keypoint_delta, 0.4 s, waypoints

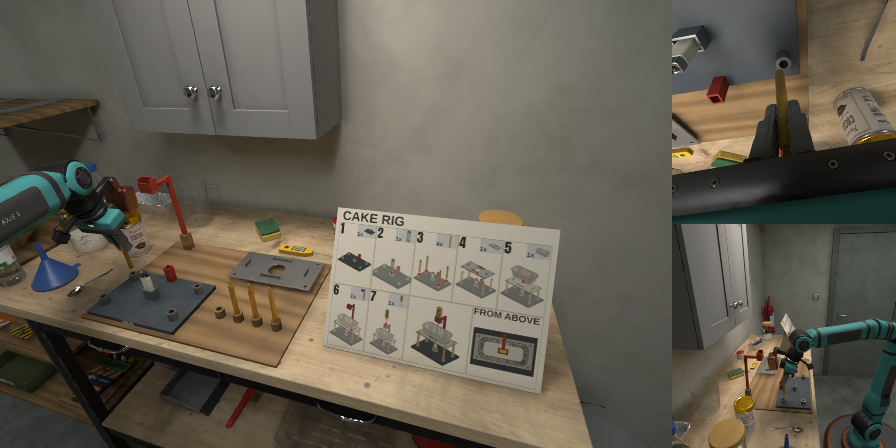R -576 479 778, 8 94 32, -97 0 24, 11. Base. Camera 611, -2 49 87, 100 5 0

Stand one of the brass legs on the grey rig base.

R494512503488501503509501498 B500500500
